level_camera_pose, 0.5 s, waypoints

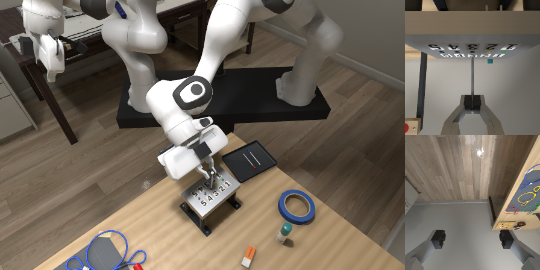R -435 416 622, -29 93 -23, 62 0 -78, 80. L 22 611 411, 55 55 -63, 75 0 66, 2. Camera 799, 0 74 67, 100 0 0
R391604405471593477562500422080 L506653353555555437575500566002

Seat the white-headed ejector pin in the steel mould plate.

R391604406 L505656353555555437575500566000
